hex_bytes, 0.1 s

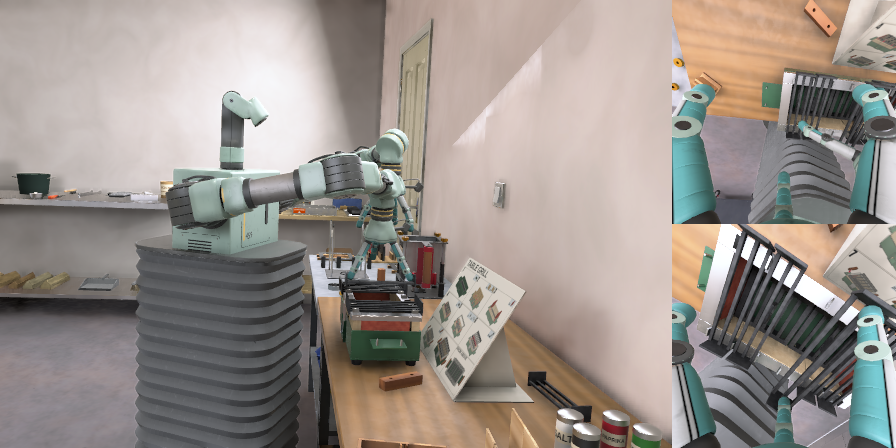R 128 319 1568, -1 99 13, 7 13 -99, 142, tips 0 -100 135, 81 47 143, -79 46 144. L 165 208 1716, 0 100 0, 66 0 -75, 142, tips 0 87 143, 76 -44 143, -76 -44 144. Base. Camera 517, 1 12 99, 100 -4 0

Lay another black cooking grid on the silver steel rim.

7FD8088348067FB7F2000800800800800800800800800800800800800800800800000800800800800800800800800800800800800
